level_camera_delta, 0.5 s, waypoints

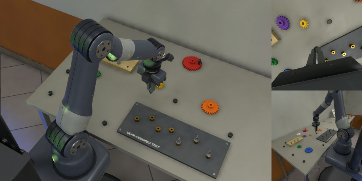R 64 1073 870, 1 100 2, 75 1 -66, 9. Base. Camera 1177, 0 78 62, 100 0 0

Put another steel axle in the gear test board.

R559510388499504499491 B500500500
